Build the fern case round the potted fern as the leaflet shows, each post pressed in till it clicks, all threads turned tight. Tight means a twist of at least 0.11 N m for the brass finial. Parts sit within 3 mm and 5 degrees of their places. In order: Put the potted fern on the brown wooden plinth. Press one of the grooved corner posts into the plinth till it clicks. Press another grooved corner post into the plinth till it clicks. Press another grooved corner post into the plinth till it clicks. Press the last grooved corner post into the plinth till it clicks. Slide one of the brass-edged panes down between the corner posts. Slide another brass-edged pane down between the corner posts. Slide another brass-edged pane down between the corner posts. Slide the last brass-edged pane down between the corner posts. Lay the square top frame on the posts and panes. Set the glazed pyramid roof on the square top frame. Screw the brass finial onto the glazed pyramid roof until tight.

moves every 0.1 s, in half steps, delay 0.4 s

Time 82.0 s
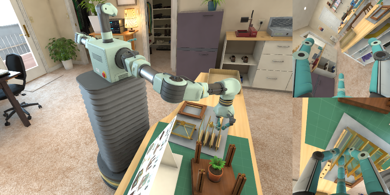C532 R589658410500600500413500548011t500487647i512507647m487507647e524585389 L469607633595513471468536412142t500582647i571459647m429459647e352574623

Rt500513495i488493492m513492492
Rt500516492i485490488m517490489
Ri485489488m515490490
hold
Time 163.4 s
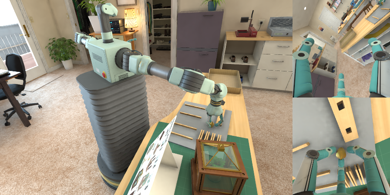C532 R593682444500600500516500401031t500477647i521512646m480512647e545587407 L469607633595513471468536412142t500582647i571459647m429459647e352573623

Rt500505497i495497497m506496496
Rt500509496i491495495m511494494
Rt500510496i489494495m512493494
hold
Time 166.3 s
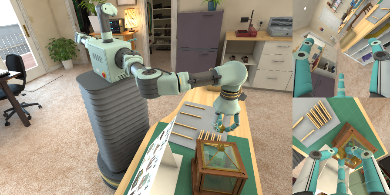C532 R571623372500600500494500400022t500482646i517510646m484509646e501571380 L469607632595513471468536412142t500582647i571459647m429459647e353573623

Ri489495495m510492495
hold
hold
hold
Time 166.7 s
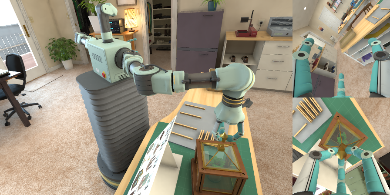C532 R566621357500600500490500400022t500482646i517510646m484509646e500569379 L469607632595513471468536412142t500582647i571459647m429459647e353574624

R496500499
R494504500
R494508500
R494510500
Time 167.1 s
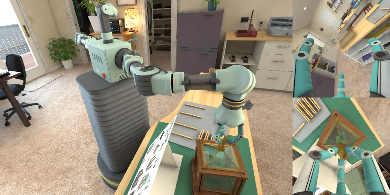C532 R566622356500600500490500401022t500482646i517511646m484509647e500570379 L469607632595513471468536412142t500582647i571459647m429459647e352574623

R496512500
R496512500
R498512499i490493495m511494494
R498512499
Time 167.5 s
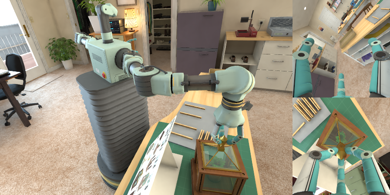C532 R566622356500600499490500401022t500482646i517511646m484509647e499570379 L469607632595513471468536412142t500582647i571459647m429459647e352574623

R498508499
hold
hold
R496500499502546501500
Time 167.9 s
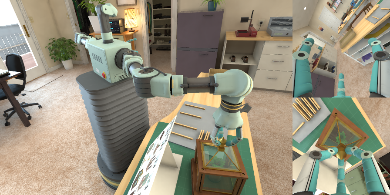C532 R565625356500600500490500401022t500482646i517510646m484509647e499571379 L469607632595513471468536412142t500582647i571459647m429459647e352574623

R496500499502592501500e503516499
R498500499502630501500
R498500499500644500500e505530498
R498500499500648500500
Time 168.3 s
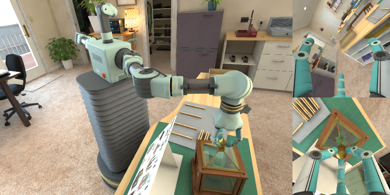C532 R565626356500600500490500401022t500482646i517510646m484509646e499572379 L469607633595513471468536412142t500582647i571459647m429459647e352574623

R496500499500648500500i488495495m509493496
R496500499500648500500e504528500 Le498500499
R496500499500648500500
R496500499500648500500e502516501
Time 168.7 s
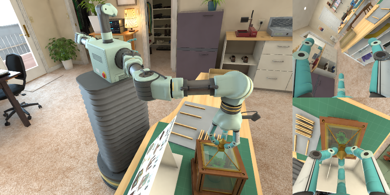C532 R565626357500600500436500423022t500482646i518509646m485510646e499574379 L469607633595513471468536412142t500582647i571459647m429459647e352574623

R496500499500648500500
R496500499502648501500e502496501
R496500499502648501500
R496500499502648501500e502498501 Le502498501
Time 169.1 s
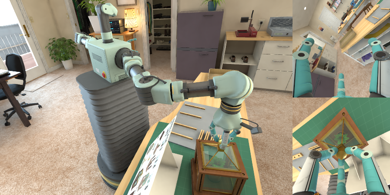C532 R566626357500600500400500495022t500482646i517510646m484509646e500579379 L469607633595513471468536412142t500582647i571459647m429459647e352574623

R496500499500648500500
R496500499500648500500e501500503
R496500499500648500500
R496500499502648501500e500496500 Le502500501
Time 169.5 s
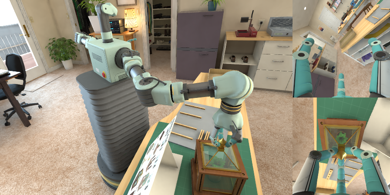C532 R565626356500600500429500570022t500481647i517510646m484509646e500579379 L469607632595513471468536412142t500582647i571459647m429459647e353573623

R496500500502648501500
R497500501502648501500e499496502
R497500501500648500500 Le498504499
R497500501500648500500e500498500 Le500504500
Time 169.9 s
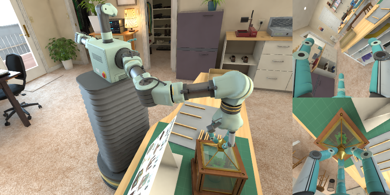C532 R565626356500600500503500600022t500481646i517510646m484509647e500580379 L469607633595513471468536412142t500582647i571459647m429459647e353573624

R497500501500646500500e500498500
R498498499500646500500
R498500499500640500500e500498500 Le502500501
R498500499501602498500
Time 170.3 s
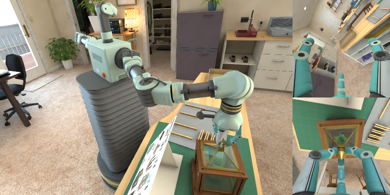C532 R565626356500600500576500565022t500482646i516510646m483509647e500580379 L469607632595513471468536412142t500582647i571459647m429459647e353573624

R498500499501558498500
hold
Ri490494495m511494495
hold
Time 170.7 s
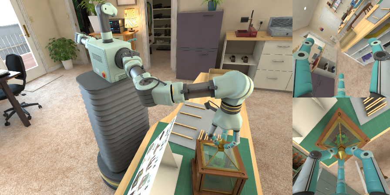C532 R565626356500600499599500489022t500482646i516510646m484509647e500580379 L469607633595513471468536412142t500582647i571459647m429459647e352574623

hold
R500500500502494501500t500505498i495497498m506497498
R502500501502484501500t500499500i499500500m500499500
R502500501500446500500t500498500i501501500m499501500
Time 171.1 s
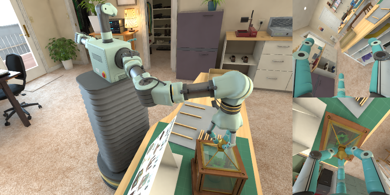C532 R565626356500600500593500464022t500482646i517510646m484509647e500580379 L468607633595513471468536412142t500582647i571459647m429459647e353574623

R502500501500404500500t500497500i502501500m498502500
R500500500500370500500t500497500i504502500m497503500
R500498500500358500500t500497500e493476502
R498498499500354500500i502501500
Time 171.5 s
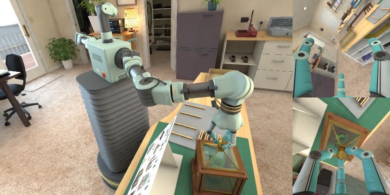C532 R565626356500600500595500468023t500480647i517511646m482509647e500579379 L468607633595513471468536412142t500582647i571459647m429459647e353574623

R497498501501352498500m498501500
R498498499500352500500t500499500i501500500e495478502
R498496499500352500500
R498496499500352500500
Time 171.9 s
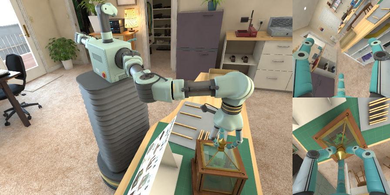C532 R566627356500600500593500536031t500476647i520513646m480512647e500576379 L469607632595513471468536412142t500582647i571459647m429459647e353574623

R498496499500352500500e497480503
R497498501500352500500
R497498501501352498500
R497498501500352500500e499484502
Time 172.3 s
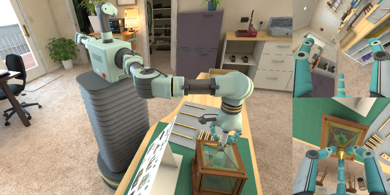C532 R566627356500600500536500593033t500475647i521513646m478512647e500572379 L469607632595513471468536412142t500582647i571459647m429459647e352574623

R498498499500352500500
R498498499500352500500
R498498499500352500500
R496496499500352500500e501486503
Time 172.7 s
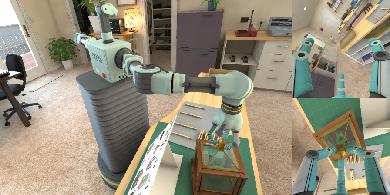C532 R566627357500600500455500589034t500475647i521513646m478512647e500568379 L469607632595513471468536412142t500582647i571459647m429459647e352574623

R496496499500352500500
R498496499501352498500
R498498499501352498500
R498498499500352500500e501490503
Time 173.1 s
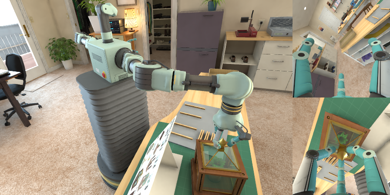C532 R566627357500600500404500527034t500475647i521513646m478512647e500565380 L469607632595513471468536412142t500582647i571459647m429459647e352574623

R498498499500360500500
R498498499500398500500
hold
hold
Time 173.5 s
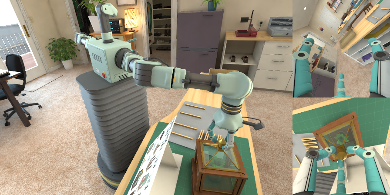C532 R566627357500600500416500446034t500475647i521513646m478512647e500563381 L469607632595513471468536412142t500582647i571459647m429459647e352574623

hold
hold
hold
R498496499500502500500t500506500i497498501m506497500
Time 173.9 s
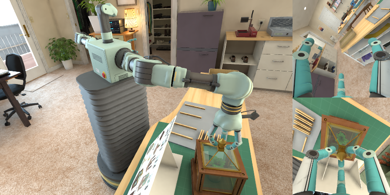C532 R566627357500600500455500411034t500475647i521513646m478512647e500561381 L469607632595513471468536412142t500582647i571459647m429459647e352574623

R498496499500506500500
R498498499500510500500i496497500
R497498501500520500500t500506499i495497499m501499499
R498498499500556500500t500501500i495497500
R498498499500596500500t500501499i499499499m503498498e497512497
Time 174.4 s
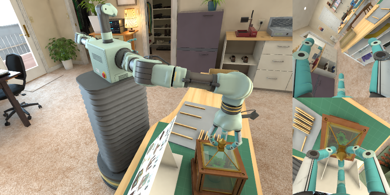C532 R566626356500600500456500410030t500478647i520512647m480511647e500561381 L469607632595513471468536412142t500582647i571459647m429459647e352574623

R498498499500626500500t500504498i494497497m508495497
R497498501501640498500t500507497i491496496m511493496
R498498499500644500500i491497496e499514497
R496496499500646500500t500507497i490497496
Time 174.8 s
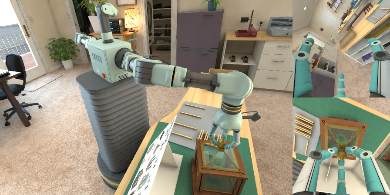C532 R566626357500600500440500420024t500481647i518510648m482511647e500561381 L469607633595513471468536412142t500582647i571459647m429459647e352574623

R498496499500648500500t500508497i489496495m511493495
R497496501500648500500t500509496i487496494m512492494e497516497
R497498501500648500500
R497496501500646500500
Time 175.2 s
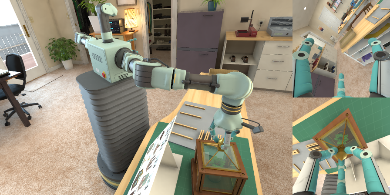C532 R566627356500600500401500485022t500482647i517509647m483510647e500563380 L469607632595513471468536412142t500582647i571459647m429459647e353574623

R497496501500646500500e497522497
R498496499500648500500
R498498499500648500500
R498498499500648500500
